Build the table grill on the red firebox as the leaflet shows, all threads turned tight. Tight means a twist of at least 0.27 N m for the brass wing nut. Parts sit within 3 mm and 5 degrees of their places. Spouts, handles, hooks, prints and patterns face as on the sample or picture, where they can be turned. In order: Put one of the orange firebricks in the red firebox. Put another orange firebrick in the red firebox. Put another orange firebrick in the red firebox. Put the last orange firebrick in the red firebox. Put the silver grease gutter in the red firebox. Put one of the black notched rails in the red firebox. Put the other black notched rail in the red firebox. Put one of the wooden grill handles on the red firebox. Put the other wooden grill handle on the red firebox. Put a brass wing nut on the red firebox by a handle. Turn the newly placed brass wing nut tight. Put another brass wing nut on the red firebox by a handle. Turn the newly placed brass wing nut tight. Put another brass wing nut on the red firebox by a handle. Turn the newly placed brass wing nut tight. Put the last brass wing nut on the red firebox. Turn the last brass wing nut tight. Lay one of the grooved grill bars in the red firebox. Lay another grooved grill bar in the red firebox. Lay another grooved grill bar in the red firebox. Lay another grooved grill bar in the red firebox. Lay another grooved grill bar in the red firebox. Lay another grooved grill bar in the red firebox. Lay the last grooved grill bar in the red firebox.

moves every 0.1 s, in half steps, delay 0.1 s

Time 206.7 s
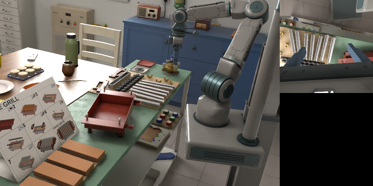C524 R557626637500600500487500401110e637551602

hold
B500500504
B498500513
B496500527
B494500541
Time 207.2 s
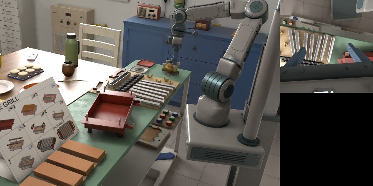C524 R555626635500600500492500400110e636551603

B493500553
R498500499 B492500563
B491499572
R499500498 B490499578
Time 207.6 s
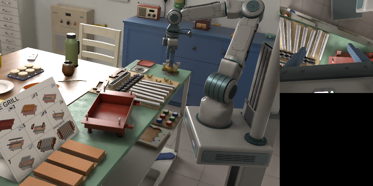C524 R546626625500600500507500400110e631550607

B489499582
B489499582
B490499582
B490499578
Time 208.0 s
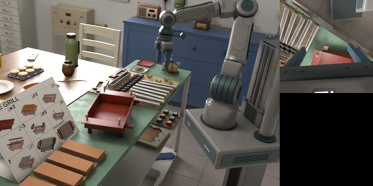C524 R537626608500600500529500404110e623550610

B491499572
B491499564
B493499554
B494499542
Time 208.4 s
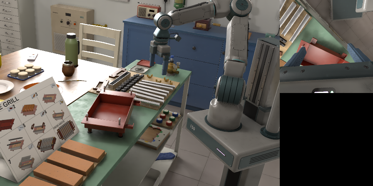C524 R532626594500600500547500412110e617550611

R499500502 B496500528
R499500502 B498500515
R501500502 B503500509
B510500518
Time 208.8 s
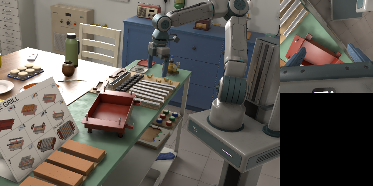C524 R531626589500600500552500414110e615550611

R498500499 B520500536
R497500497 B529501555
B536502568
R499500496 B539502574
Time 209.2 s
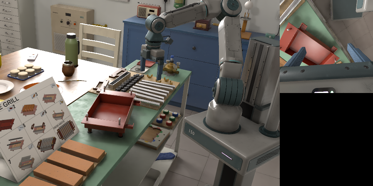C524 R517626568500600500564500423110e600550604

B539503573
B536502567
B529502556
B520501538
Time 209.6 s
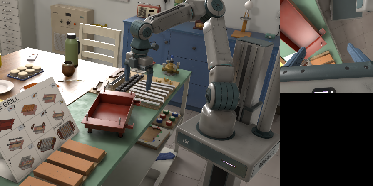C524 R506626543500600500575500434110e580550590

B510501519
R501500504
hold
hold
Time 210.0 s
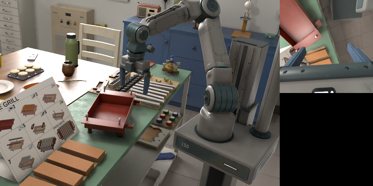C524 R505626538500600500578500437110e576550587

hold
hold
hold
R487486494500510500465 B500500500
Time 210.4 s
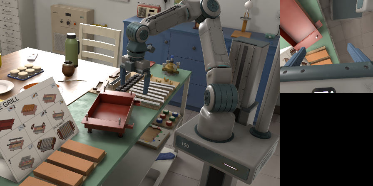C524 R505626539500600500577500436110e577550588

R473474486500520500500
R457478477500528500500
R445494474500534500500
R439508472500538500500
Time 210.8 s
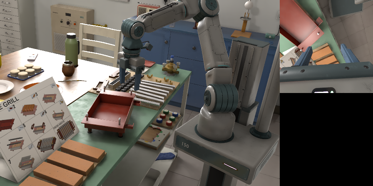C524 R497622535500600500565499424075e571547581

R440514470500538500500
R442520471500538500500
R441526473500538500500
R441534473500538500500
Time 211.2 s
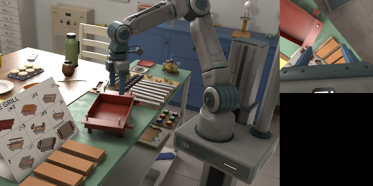C524 R484627529501600500539499408075e559546573

R441538473501538502500
R444544471501538502500
R444548471499536502500
R445556474500536500500
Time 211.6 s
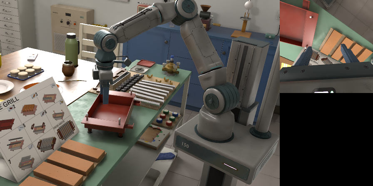C524 R473635523500600500517500401075e545551568

R447564476500538500500
R449574475500538500500
R453582476499538502500
R458592480499536502500
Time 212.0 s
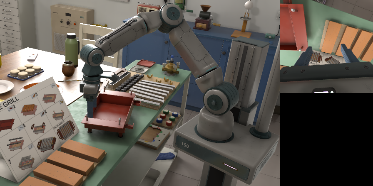C524 R463649519501600500490500401075e532559563

R465598484499534502500
R474598488502530501500
R482594491502526501500e454554495
R492580493499522502500e464552508
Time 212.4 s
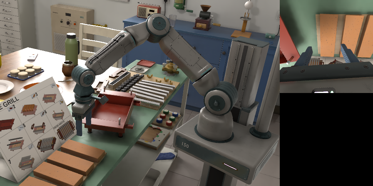C524 R457669516501600500469501405075e521569560

R496562499499516502500e476540510
R498532499499508502500
R501512498
hold
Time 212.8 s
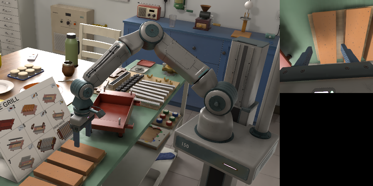C524 R457677516500600500462500408075e518575562

R501498502500500500500
R500498500
R500506500
R501520498
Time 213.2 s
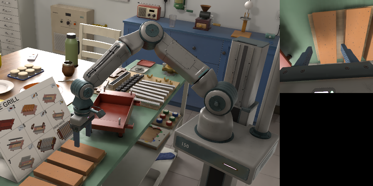C524 R457678516500600500461500408075e518575562

R501534498
R501542498498500499500e483534514
R502542501e484540520
R499538502e488532513
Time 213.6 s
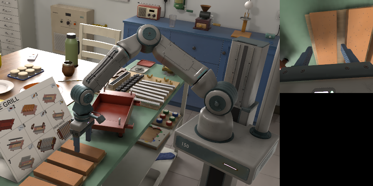C524 R457685516500600499461499408075e515581564

R500526500e493516502
R501512498e496506499
hold
hold
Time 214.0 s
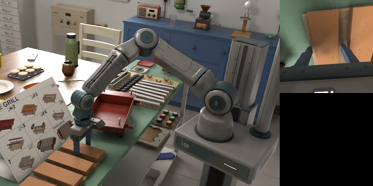C524 R457689515500600499461499408075e514583564

hold
R500498500500500500460
R500498500500500500460
R500500500500500500460
R500500500500500500490
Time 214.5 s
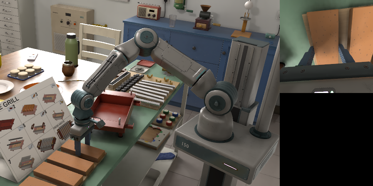C524 R457688515500600499461499408062e514583564

R500488500500500500490
R500466500500500500490
R501434504
R503406511
R509398528500496500500
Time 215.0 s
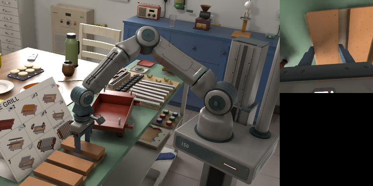C524 R457680516500600499461499408062e518577565

R514402546500494500500
R518414566500494500500
R523426579500494500500
R526440589500494500500
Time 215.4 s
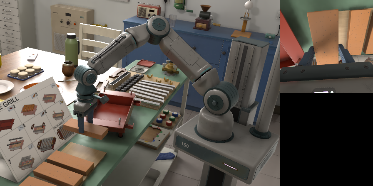C524 R460662526500600499465499406062e529567572

R529450596500494500500
R527458600500494500500
R531466603500492500500
R530474605502492501500
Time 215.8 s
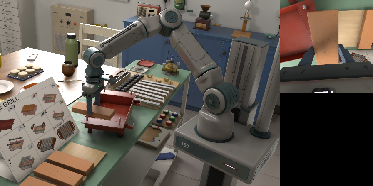C524 R465653545500600499469499405062e542562582

R530480606502492501500
R530488606501492498500
R531492607501492498500
R532500605500494500500
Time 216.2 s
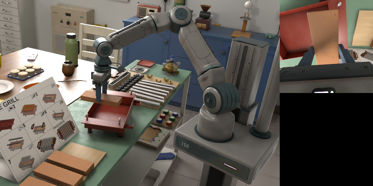C524 R471650567500600499475499403062e553562590

R532506605500494500500
R530516605500492500500
R528524604500492500500
R527538593500494500500
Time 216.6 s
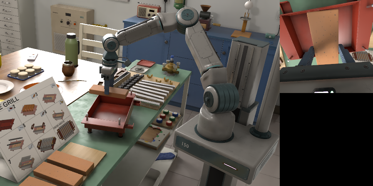C524 R478652588500600499481499402062e562566598

R524552582502494501500
R518560559
R511556534500496500500
R503538511
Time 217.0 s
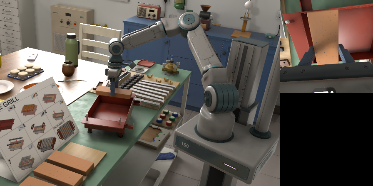C524 R482663603500600500484500401062e564573605

R502518501
hold
hold
hold
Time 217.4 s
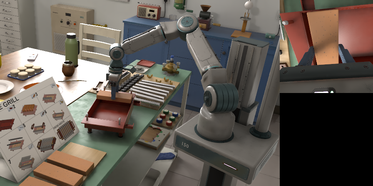C524 R482667604500600499485499401062e564574605

R498502501
R498510501
R498520501
R500528500
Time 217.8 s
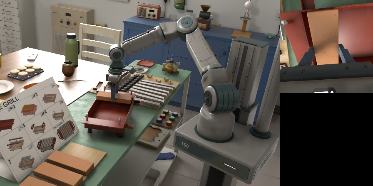C524 R482670604500600499485499401062e563576606

R502534499
R501536498
R500536500
R500532500
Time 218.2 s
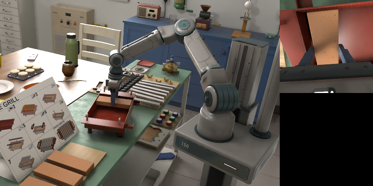C524 R482677604500600499485499401062e561579607

R500526500
R501518498
R502508501
R502500501
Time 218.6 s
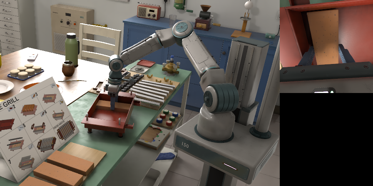C524 R482682604500600499485499401062e560582608

hold
hold
R500500500502500501510
R500500500502500501504
R501496502
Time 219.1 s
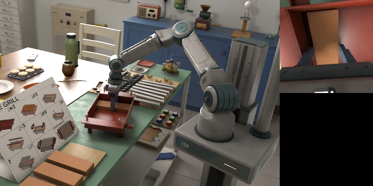C524 R482682604500600500485500401072e560581608

R499476502
R498454493
R490446464500502500500
R480452432498504499500
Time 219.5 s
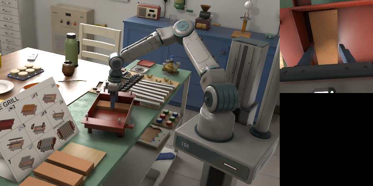C524 R482676604500600500485500401066e561577606

R469464406498506499500
R469476397500508500500
R467486391500508500500
R468490389500506500500
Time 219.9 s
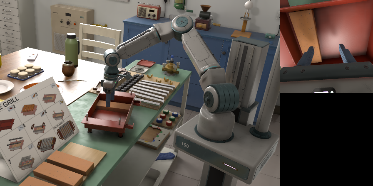C524 R475669582500600500480500402066e553572599

R465494390500506500500
R467494391500506500500
R467496391500506500500
R467498391500506500500
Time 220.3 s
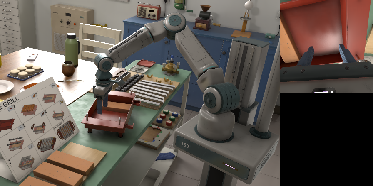C524 R469668563500600500476500403066e542570590

R467502392500508500500
R467504392498508501500
R467504392498506501500
R467506391500506500500
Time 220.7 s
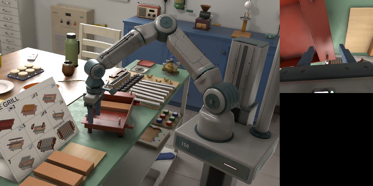C524 R463669541500600500471500404066e530572579

R465508390500506500500
R467512391500506500500
R469514393499506502500
R469518393499508502500
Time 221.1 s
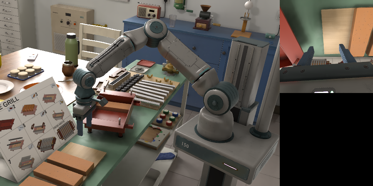C524 R456670519500600500467500406066e518576566

R467522397
R471528406500506500500
R479534429
R487536452500504500500
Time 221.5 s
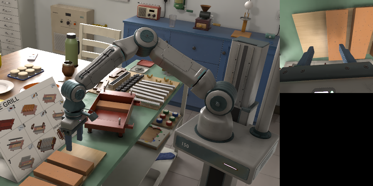C524 R450675499500600500463500407066e509583552

R492524477
hold
hold
hold
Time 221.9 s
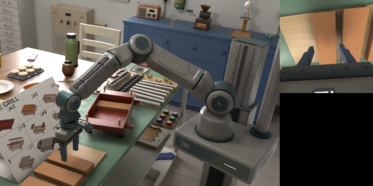C524 R448680494500600500462500408066e507586550

hold
R500510500500500500508
R502522501
R502532501
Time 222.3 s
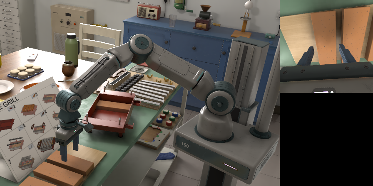C524 R448681495500600500462500408074e507587550

R500534500
R500530500
R500526500
R500514500
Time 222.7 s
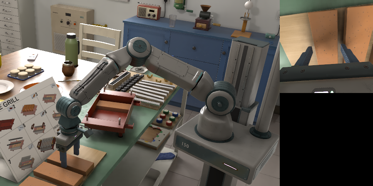C524 R448688495500600500462500408074e506590549

R500506500
hold
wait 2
R500498500499500502460
R500498500499500502460
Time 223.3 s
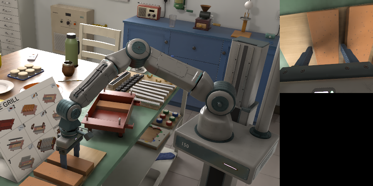C524 R448689495500600500462500408074e505590549

R500498500500500500460
R500500500500500500490
R500488500500500500490
R500464500500500500490
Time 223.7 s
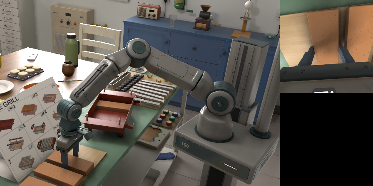C524 R448688495500600500462500408062e506590550

R501434504
R506410514500498500500
R513402533500494500500
R524408555500492500500
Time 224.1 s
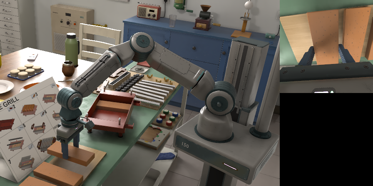C524 R449673497500600500463500407062e510581553

R530424575500492500500
R535440589500492500500
R537452594501492498500
R541462597501492498500
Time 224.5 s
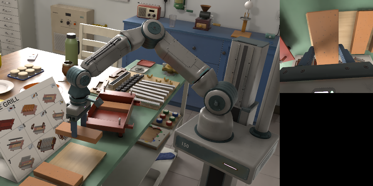C524 R456661514500600500469500405062e522571565

R540470599500492500500
R541478603500492500500
R541484603500490500500
R541490603501490498500
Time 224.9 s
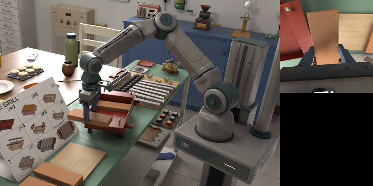C524 R465656537500600499476499403062e535566578

R541498602500490500500
R541506602500492500500
R541518597500492500500
R536530592501492498500
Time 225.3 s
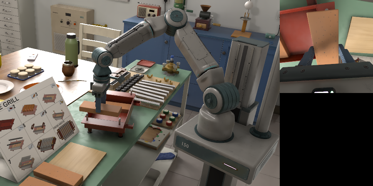C524 R473658555500600499481499402062e547565588

R529540573501492498500
R518544545
R507534519
R503516505
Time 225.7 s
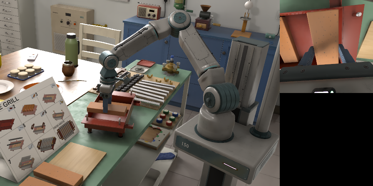C524 R477667566501600499485499401062e550569594

hold
hold
hold
R501504498
R501512498499500502500
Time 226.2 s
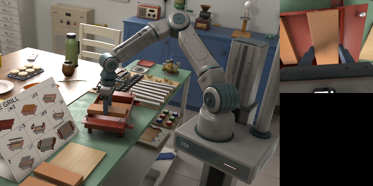C524 R477667566501600500485500401062e550569594

R501522498
R502526501
R500532500
R500536500
